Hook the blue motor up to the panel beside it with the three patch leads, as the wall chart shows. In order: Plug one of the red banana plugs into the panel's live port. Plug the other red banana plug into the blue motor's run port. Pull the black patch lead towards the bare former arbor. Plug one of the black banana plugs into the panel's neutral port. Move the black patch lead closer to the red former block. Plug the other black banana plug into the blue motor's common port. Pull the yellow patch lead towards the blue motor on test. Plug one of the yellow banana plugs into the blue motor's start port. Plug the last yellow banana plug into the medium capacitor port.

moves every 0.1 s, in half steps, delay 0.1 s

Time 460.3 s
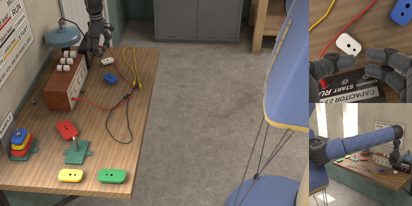C539 R429741637500600500451500413016t500480659i515518660m485519660e529623671

R515496393499546499500e474494464
R515494393500546500500e474496464
R515494393500546500500e473510465
R515498393500546500500e472508461
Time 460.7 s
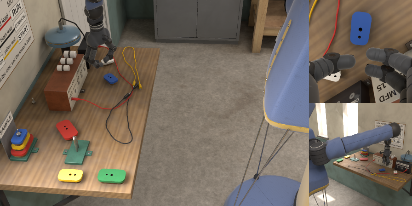C539 R433740613500600500424500435016t500480659i515518660m485519660e525621665

R515496393500546500500e470496454
R516496392500546500500e470504454
R516496392500546500500e470512454
R515498393500546500500e469494441
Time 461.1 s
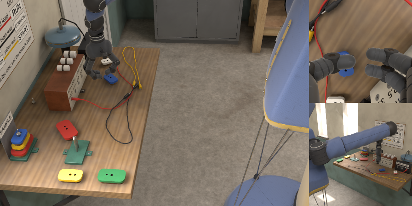C539 R436740590500600500406500466016t500480659i515518660m485519660e519620655

R515496393499544499500e470492438
R515494393500540500500e471510445
R515496393500536500500e469522444
R515500393500522500500e470518438
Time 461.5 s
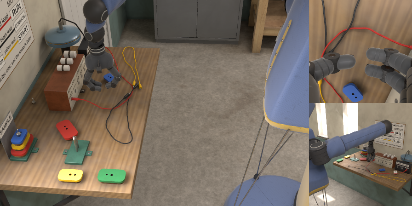C539 R439740567500600500400500498016t500480659i515518660m485519660e513620643

R516502397500508500500e472516438
R513504420e478514447
R507508449
R504504475
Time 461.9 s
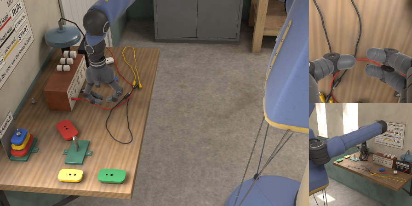C539 R442741547500600500400500505016t500480659i515518660m485519660e507622630

hold
hold
hold
R506524497500504500500t500497500i500503500m500502500
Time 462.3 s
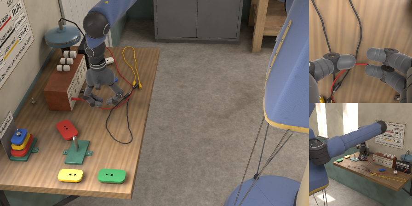C539 R442742545500600500400500505016t500480659i515518660m485519660e506623628

R507552496500508500500
R506562497500508500500
R504556499e493538496
R504546499500502500500e495528494
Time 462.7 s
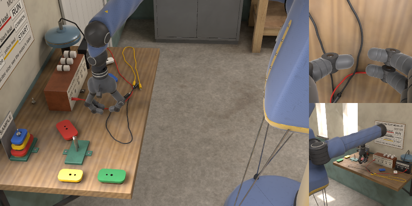C539 R443753545500600500400500510021t500478659i515521660m485520660e505630628

R503532497m500501500
R503522497
R503518497
R501510499
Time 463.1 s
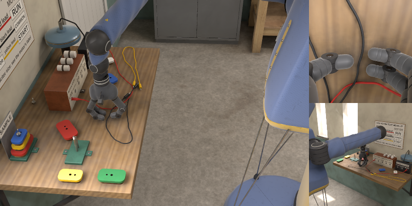C539 R443760545500600500401500511022t500477659i515521660m485521660e504635627

hold
hold
Rt500505500i500496501m500496501
hold
Rt500505500i500495500m500496500
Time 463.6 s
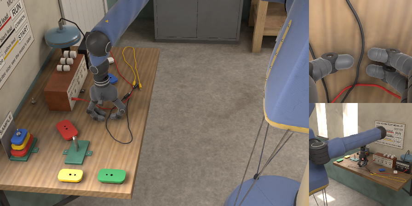C539 R443761545500600500401500510021t500477659i515521660m485521659e504636627

Rt500504500i500495500m500495500
Ri500495500m500495500
Rt500503500i500495500m500495500
Rt500503500i500495500m500495500
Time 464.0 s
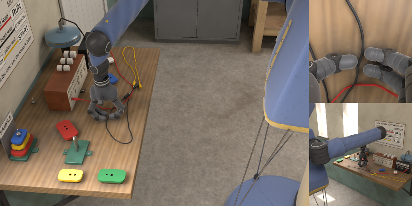C539 R443761545500600500401500510009t500484659i515514660m485515660e504636627

Rt500504500i500495500m500495500
Rt500504500i500495500m500495500
Rt500504500i500495500m500496500
Rt500504500i500495500m500495500
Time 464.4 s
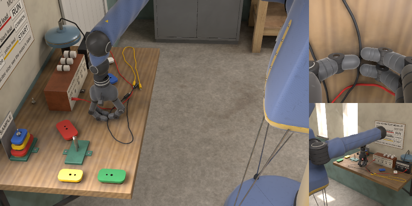C539 R443761545500600500401500510000t500488659i515509660m485509660e504636627

Rt500504500i500495500m500495500
Rt500505500m500495500
Rt500504497i500497498m500497498
Rt500511493i500491495m500492495
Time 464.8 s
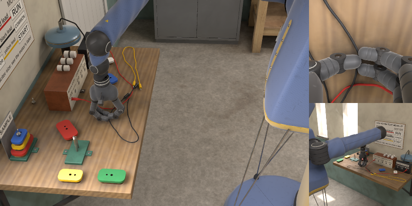C539 R443760545500600500401500510000t500490660i515506661m485506661e504635627

Rt500516488i500486491m500487491
Rt500518488i500485491m500486491
hold
R500496497i500486491
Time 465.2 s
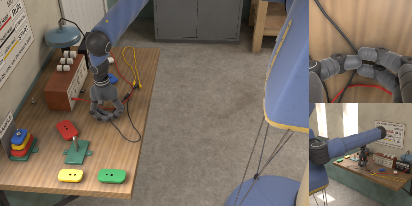C539 R443761545500600500401500510000t500490659i515505660m485505660e504636627

R500490497
R501478499
R501466499
R500458497
